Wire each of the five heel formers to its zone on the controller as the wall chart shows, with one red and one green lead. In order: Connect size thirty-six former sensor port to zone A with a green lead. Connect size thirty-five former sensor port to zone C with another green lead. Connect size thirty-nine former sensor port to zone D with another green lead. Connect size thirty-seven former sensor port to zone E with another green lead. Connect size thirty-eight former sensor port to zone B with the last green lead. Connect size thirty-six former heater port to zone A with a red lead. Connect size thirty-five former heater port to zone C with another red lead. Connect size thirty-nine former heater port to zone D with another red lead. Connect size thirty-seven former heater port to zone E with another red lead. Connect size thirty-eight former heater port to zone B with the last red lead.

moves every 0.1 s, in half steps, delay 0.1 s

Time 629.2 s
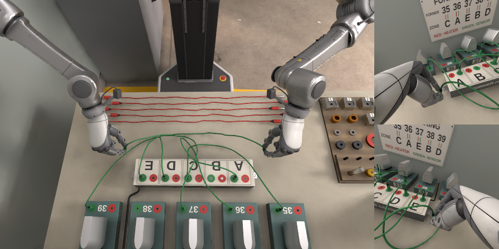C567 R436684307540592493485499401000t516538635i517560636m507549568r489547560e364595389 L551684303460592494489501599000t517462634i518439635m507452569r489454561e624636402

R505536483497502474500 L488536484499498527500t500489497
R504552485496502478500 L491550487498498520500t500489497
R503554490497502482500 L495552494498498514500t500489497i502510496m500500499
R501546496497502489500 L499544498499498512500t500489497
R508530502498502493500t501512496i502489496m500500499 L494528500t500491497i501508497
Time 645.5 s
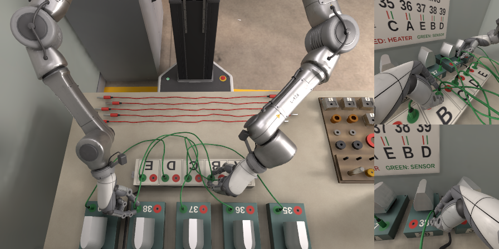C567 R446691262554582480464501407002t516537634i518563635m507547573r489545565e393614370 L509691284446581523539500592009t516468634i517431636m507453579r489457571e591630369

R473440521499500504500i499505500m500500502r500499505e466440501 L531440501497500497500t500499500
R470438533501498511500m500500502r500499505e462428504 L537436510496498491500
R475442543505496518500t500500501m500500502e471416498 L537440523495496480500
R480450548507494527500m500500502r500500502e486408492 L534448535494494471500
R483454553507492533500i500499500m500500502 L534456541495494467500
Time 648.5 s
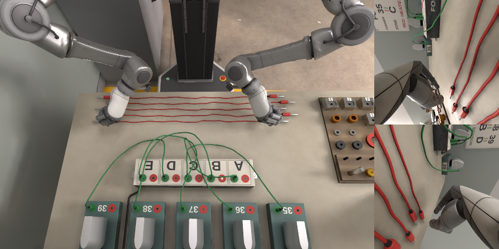C567 R408698344418557502498500400008t516534635i517568635m507547580r489543571e392602366 L570698340582557497503501600008t516467634i517432635m507453580r489457572e608630380

R501500504500500500500
hold
hold
hold
L500498500
L500498500
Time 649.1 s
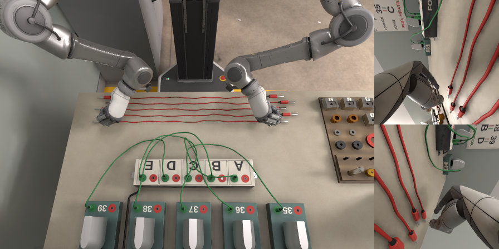C567 R408698344418557502498500400008t516534635i517568635m507547580r489543571e392602366 L570698340582557498503500600008t516467634i517432635m507453580r489457572e608630380

L500498500
hold
hold
R499502502
R500514500
R500528500
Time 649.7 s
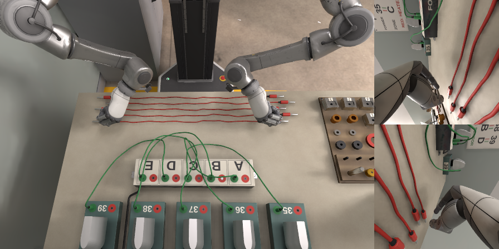C567 R408700344418557502497500400008t516534635i517568635m507547580r489543571e392603366 L570698340582557498503500600008t516467634i517432635m507453580r489457572e608630380

R500532500
R500528500
R498516493
R498504485 L501500502
R502500486 L501514502
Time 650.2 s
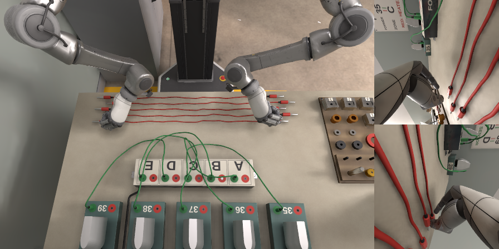C567 R408706342418557502497500400008t516534635i517568635m507547580r489543571e393608367 L570698340582557498503500600008t516467634i517432635m507453580r489457572e608630380

R500498492e499504502 L499528502502498501500
R499502498e491510508 L499532502
R499506502e491516510 L499530502
R499508502e498514506 L499524502
R499506502e501510502 L499518502
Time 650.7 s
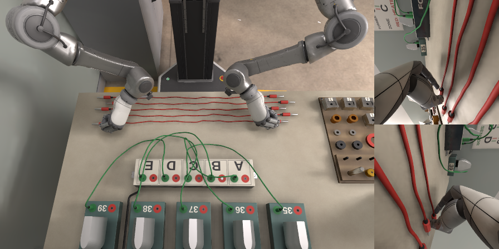C567 R408707340418557502497500400008t516533635i517567635m507547580r489543571e392610368 L570706340582557499502499600008t516467634i517432635m507453580r489457572e605634381

R499508502 L501510502
Rt500500499
hold
Li500501500
Rt500501500i500501501 L499506502
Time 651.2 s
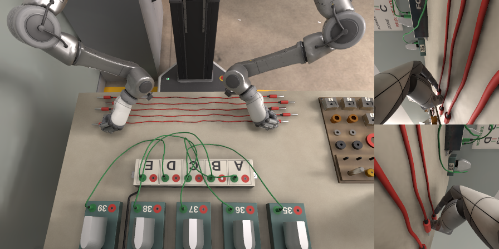C567 R408707340418557502497499400009t516532634i517567635m507547580r489543571e392611368 L571707340582557498502500600008t516467634i516432635m507453580r489457572e605635381

R499506504t500504499i500498499 Lt500498500i500503500
R500506506t501509498i501493498m500500497r500500497 L501504504t501496500i501505500
Rt501513497i502489497 Lt501495500
Rt501512497m500500496r500500497 Lt501495500i501507500
Rt501510497m500500497r500500497 Lt501494500i501508500
Rt500510498m500500497r500500497 Lt501493499i501509499
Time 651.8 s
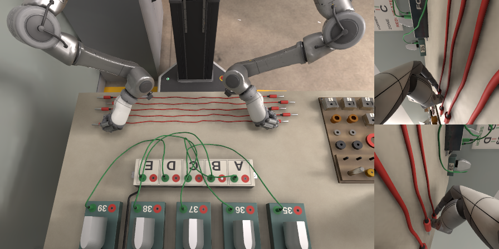C567 R408707341418557502498499400003t516536634i517563634m507547576r489543568e392611368 L570707340582557498502500600006t516465635i516433637m507453580r489457572e605635381

R501498502t500509498m500500497r500500497 L499498502t501493499i501511498
R505484504t500509498i501493498m500500497r500501497 L497484503t501492499
R508468502t500509497i501491497m500500497r500501497 L493468502t501494498i502509497r500500499
R509460505t500505499i501494499m500500497r500501497 L491458504t501489496i502512496m500500497r500500497
R507464504t500502499i501497499r500501498 L493464504t501491497i501509497
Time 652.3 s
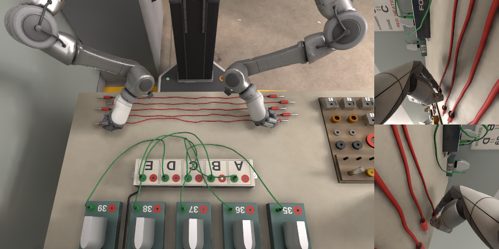C567 R409704341418557502498500400002t516537634i517563634m507547572r489544563e391609368 L570704340582557499502499600002t516463636i517438637m507453580r489457571e606634381

R503482503t500502499m499501499r500501500 L497482503m500500496r500500497
Rt500503499i500497499m499501501 Lt501491498m500500497r500500497
Rt500504499r500500502 Lt501491498m500500497r500500497
hold
Lm500499498r500499498
